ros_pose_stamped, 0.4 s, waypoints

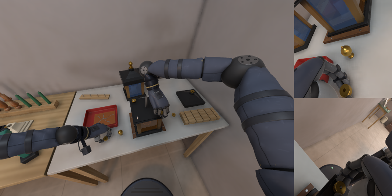R 443 -68 179, 0 0 -100, -86 -52 0, 18, tips 15 30 124, 24 64 125, 6 63 124, -10 40 65, -21 39 59. L 379 243 15, 0 1 -100, -78 63 1, 19, tips 15 -28 124, 24 -62 125, 7 -63 125, -10 -42 59, -21 -41 54. Base. Head 0 45. Camera 132 1 591, 71 0 -70, 0 -100 0
right_pose: {position: {x: 0.4433, y: -0.0677, z: 0.1789}, orientation: {x: 0.871, y: -0.491, z: -0.002, w: 0.001}}
right_gripper: {position: 0.0184}
right_thumb: {thumb_x: 0.0147, thumb_y: 0.0299, thumb_z: 0.1237}
right_index: {index_x: 0.0239, index_y: 0.0641, index_z: 0.1247}
right_middle: {middle_x: 0.0063, middle_y: 0.0626, middle_z: 0.1235}
right_ring: {ring_x: -0.0100, ring_y: 0.0405, ring_z: 0.0650}
right_little: {little_x: -0.0212, little_y: 0.0395, little_z: 0.0587}
left_pose: {position: {x: 0.3788, y: 0.2432, z: 0.0148}, orientation: {x: 0.429, y: -0.903, z: -0.004, w: 0.000}}
left_gripper: {position: 0.0191}
left_thumb: {thumb_x: 0.0153, thumb_y: -0.0285, thumb_z: 0.1240}
left_index: {index_x: 0.0241, index_y: -0.0618, index_z: 0.1255}
left_middle: {middle_x: 0.0067, middle_y: -0.0633, middle_z: 0.1250}
left_ring: {ring_x: -0.0098, ring_y: -0.0416, ring_z: 0.0588}
left_little: {little_x: -0.0213, little_y: -0.0406, little_z: 0.0535}
base: {forward: 0.0000, left: 0.0000, turn_left: 0.000}
head: {pan: 0.001, tilt: 0.782}

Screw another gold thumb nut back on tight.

right_pose: {position: {x: 0.4433, y: -0.0697, z: 0.1784}, orientation: {x: 0.769, y: -0.639, z: 0.000, w: 0.000}}
right_gripper: {position: 0.0003}
right_thumb: {thumb_x: 0.0209, thumb_y: 0.0713, thumb_z: 0.1023}
right_index: {index_x: 0.0206, index_y: 0.0431, index_z: 0.1165}
right_middle: {middle_x: 0.0054, middle_y: 0.0453, middle_z: 0.1153}
right_ring: {ring_x: -0.0099, ring_y: 0.0405, ring_z: 0.0607}
right_little: {little_x: -0.0209, little_y: 0.0395, little_z: 0.0546}
left_pose: {position: {x: 0.3787, y: 0.2426, z: 0.0148}, orientation: {x: 0.429, y: -0.903, z: -0.004, w: 0.000}}
left_gripper: {position: 0.0039}
left_thumb: {thumb_x: 0.0158, thumb_y: -0.0375, thumb_z: 0.1220}
left_index: {index_x: 0.0232, index_y: -0.0566, index_z: 0.1244}
left_middle: {middle_x: 0.0061, middle_y: -0.0597, middle_z: 0.1240}
left_ring: {ring_x: -0.0099, ring_y: -0.0426, ring_z: 0.0573}
left_little: {little_x: -0.0214, little_y: -0.0411, little_z: 0.0520}
base: {forward: 0.0001, left: 0.0000, turn_left: 0.000}
head: {pan: 0.002, tilt: 0.783}
